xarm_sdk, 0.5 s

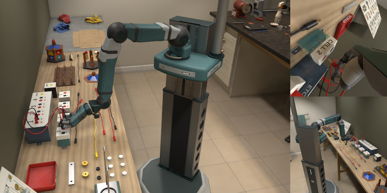R 613 -342 120, 38 -90 -21, 91 41 -10, 0, tips 20 36 106, 19 56 108, 7 45 62. Base. Camera 1353 645 947, -72 -47 -50, -55 83 1
arm.set_servo_cartesian([612.6, -342.4, 119.5, -154.1, 76.2, 139.7])
arm.set_gripper_position(0)
arm.move_thumb(20.4, 36.2, 105.8)
arm.move_index(18.6, 55.6, 107.7)
arm.move_middle(6.6, 45.5, 61.8)
base.move(0.0, 0.0, 0.0)

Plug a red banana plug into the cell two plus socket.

arm.set_servo_cartesian([618.2, -342.7, 122.4, -106.4, 74.6, 189.3])
arm.move_thumb(18.3, 44.5, 100.8)
arm.move_index(20.6, 45.6, 101.6)
arm.move_middle(6.6, 45.5, 62.0)
